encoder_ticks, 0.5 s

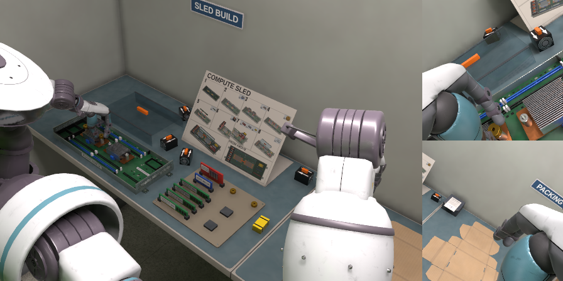R joints 3 81 62 119 90 -103 21, 428 -546 531, 0 0 -100, 100 0 0, 119, tips 21 -14 152, 30 130 154, 6 130 155. L joints 111 85 -120 111 53 -36 46, 600 508 61, 1 0 -100, -100 0 -1, 0, tips 10 -45 153, 36 -71 155, 9 -55 87. Torso joints 527. Base. Camera -206 -756 1133, 60 52 -60, 67 -75 2
2077,2968,2756,3401,3076,875,2290,119,21,-14,152,30,130,154,6,130,155,3315,3017,678,3312,2646,1636,2576,0,10,-45,153,36,-71,155,9,-55,87,527,0,0,2048

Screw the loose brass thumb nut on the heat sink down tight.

2077,2967,2757,3401,3076,875,2289,119,21,-14,152,30,130,154,6,130,155,3315,3016,678,3311,2645,1637,2576,5,10,-39,153,35,-78,155,9,-55,87,527,0,0,2048
